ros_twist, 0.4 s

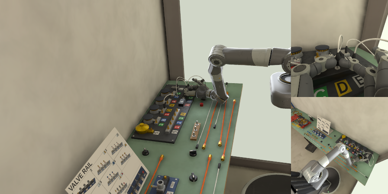R 702 -346 62, 91 -41 -1, -41 -91 -1, 5, tips 0 -19 158, 30 94 176, 0 9 160, -30 95 176. Base. Camera 272 1548 1019, 33 -82 -46, -94 -32 -12

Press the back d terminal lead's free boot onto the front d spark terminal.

twist: {linear: {x: -0.086, y: 0.030, z: 0.110}, angular: {x: -0.15, y: 0.28, z: -0.26}}
gripper: {position: 0.000}
thumb: {thumb_x: 0.000, thumb_y: -0.007, thumb_z: 0.006}
index: {index_x: 0.000, index_y: -0.002, index_z: 0.000}
middle: {middle_x: 0.000, middle_y: 0.013, middle_z: 0.010}
ring: {ring_x: 0.000, ring_y: -0.002, ring_z: 0.000}
cmd_vel: {linear: {x: 0.000, y: 0.000}, angular: {z: 0.000}}
